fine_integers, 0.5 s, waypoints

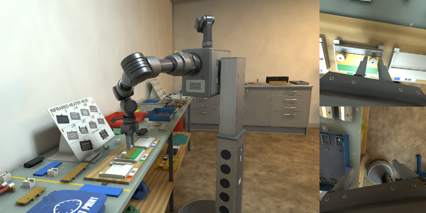R 411 -443 148, 0 0 -100, -75 -66 0, 110. L 248 513 57, 0 0 -100, 27 -96 0, 29. Base. Camera -497 1322 461, 56 -81 -18, -83 -56 -2
41107,-44316,14784,28624,-12897,36,11000,24835,51333,5736,31094,4200,17,2923,0,0,0

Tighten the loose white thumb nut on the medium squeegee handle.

41123,-44340,14771,28657,-12896,-44,11000,24804,51356,5761,24466,19754,7,2923,-1,2,12
